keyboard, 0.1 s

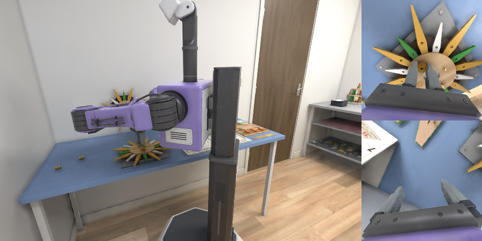R -177 378 1176, 0 100 0, -38 0 -92, 94. L -246 406 917, 0 100 0, 89 0 -46, 23. Base. Camera 455, -1 29 96, 100 2 0

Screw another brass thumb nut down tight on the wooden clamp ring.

L> x6
